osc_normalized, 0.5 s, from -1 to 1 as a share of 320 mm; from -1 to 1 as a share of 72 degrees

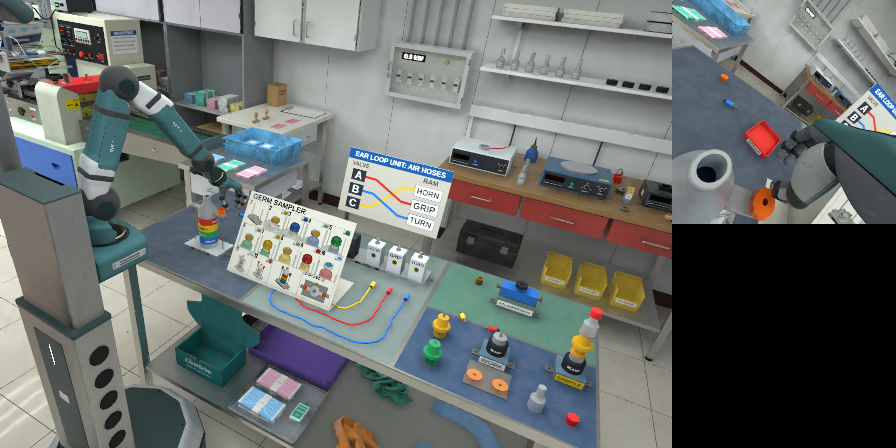R 505 -96 1035, 0 0 -100, 97 -25 0, 29, tips 11 31 122, 24 75 126, 6 75 125. Base. Camera -630 -1124 1786, 79 41 -47, 50 -86 9

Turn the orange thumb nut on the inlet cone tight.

[-0.042, -0.012, -0.002, -0.001, -0.001, -0.008, 0.06, 0.014, -0.033, 0.007, 0.000, 0.000, 0.000, 0.000, 0.000, 0.000, 0.000, 0.000, 0.000]
